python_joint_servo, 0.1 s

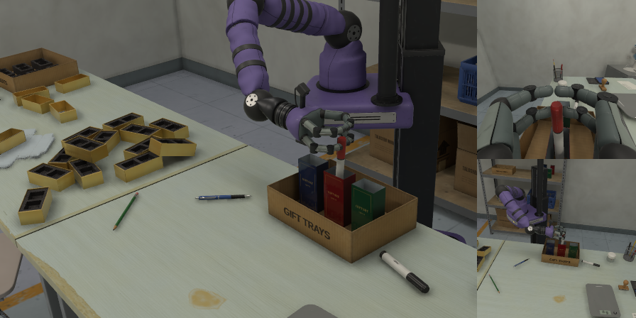R joints -37 63 49 91 69 46 -50, 69 654 208, -79 61 -8, 61 79 0, 1, tips 18 -12 128, 18 5 127, -18 15 130, -18 -15 130. Torso joints 468. Camera 113 1872 763, 14 -89 -44, -99 -12 -8
arm.servo_j([-0.641, 1.107, 0.852, 1.597, 1.202, 0.797, -0.870])
arm.gripper.move(0.001)
arm.move_thumb(0.018, -0.012, 0.128)
arm.move_index(0.018, 0.005, 0.127)
arm.move_middle(-0.018, 0.015, 0.130)
arm.move_ring(-0.018, -0.015, 0.130)
torso.move(0.468)

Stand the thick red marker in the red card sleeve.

arm.servo_j([-0.661, 1.173, 0.816, 1.576, 1.207, 0.807, -0.931])
arm.move_index(0.018, 0.005, 0.126)
arm.move_middle(-0.018, 0.008, 0.127)
arm.move_ring(-0.018, -0.008, 0.127)
